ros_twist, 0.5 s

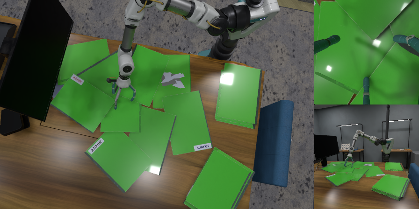R 235 -780 39, 36 -31 -88, -73 49 -47, 125, tips 0 -69 200, 60 34 199, -60 34 200. Base. Camera 655 -659 1418, -24 6 -97, 23 97 1

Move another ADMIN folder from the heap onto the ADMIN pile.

twist: {linear: {x: -0.001, y: 0.002, z: 0.002}, angular: {x: 0.00, y: 0.00, z: 0.00}}
gripper: {position: 0.127}
thumb: {thumb_x: 0.000, thumb_y: 0.000, thumb_z: 0.000}
index: {index_x: 0.000, index_y: 0.000, index_z: 0.000}
middle: {middle_x: 0.000, middle_y: 0.002, middle_z: 0.000}
cmd_vel: {linear: {x: -0.129, y: 0.097}, angular: {z: 0.000}}
